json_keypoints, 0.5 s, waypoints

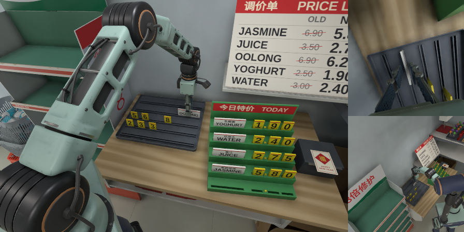R 556 332 59, 1 1 -100, -72 -69 -1, 26. Base. Camera 155 -230 658, 36 64 -68, 85 -53 -5
{"arm": {"points": [555.0, 331.3, 178.6, 572.3, 348.2, 58.8, 539.2, 316.2, 58.4]}, "base": [0.0, 0.0, 0.000]}

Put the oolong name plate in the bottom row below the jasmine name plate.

{"arm": {"points": [554.9, 331.2, 174.6, 562.8, 339.0, 54.7, 548.3, 325.2, 54.5]}}
